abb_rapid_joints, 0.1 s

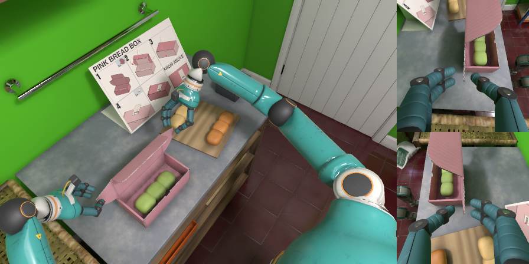R joints 97 54 -28 65 -83 95 -149, 654 -174 175, 7 61 -79, 100 -1 8, 28, tips 0 -23 145, 12 22 146, -12 22 147. L joints 100 55 -35 64 -79 91 -150, 660 157 173, 7 -61 -79, -100 0 -9, 28, tips 0 23 145, 12 -22 147, -12 -22 147. Torso joints 341. Base. Camera 224 245 916, 37 -48 -79, -79 -61 0
T_ROB_R: MoveAbsJ [96.7,54.3,-27.5,65.2,-83.0,95.2,-149.5], vmax, fine, tool0;
T_ROB_R: g_MoveTo 27.7;
T_ROB_R: Set_thumb [0.0,-23.1,145.3];
T_ROB_R: Set_index [11.5,21.6,146.3];
T_ROB_R: Set_middle [-11.5,21.9,146.9];
T_ROB_L: MoveAbsJ [99.9,54.6,-34.6,63.6,-79.3,91.3,-150.5], vmax, fine, tool0;
T_ROB_L: g_MoveTo 28.0;
T_ROB_L: Set_thumb [0.0,23.2,145.4];
T_ROB_L: Set_index [11.5,-21.9,146.6];
T_ROB_L: Set_middle [-11.5,-21.9,146.6];
Set_torso [341.1];
Set_base [0.0,0.0,0.0];

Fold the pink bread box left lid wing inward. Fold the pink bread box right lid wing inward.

T_ROB_R: MoveAbsJ [95.7,53.1,-28.2,65.8,-83.8,93.4,-149.3], vmax, fine, tool0;
T_ROB_R: g_MoveTo 27.9;
T_ROB_R: Set_thumb [0.0,-22.7,145.2];
T_ROB_R: Set_index [11.5,21.2,146.4];
T_ROB_R: Set_middle [-11.5,22.0,146.8];
T_ROB_L: MoveAbsJ [98.7,53.4,-35.1,64.5,-80.1,89.4,-150.0], vmax, fine, tool0;
T_ROB_L: Set_thumb [0.0,23.3,145.4];
T_ROB_L: Set_index [11.5,-21.6,147.0];
T_ROB_L: Set_middle [-11.5,-21.6,146.7];
Set_base [0.0,-0.1,0.0];
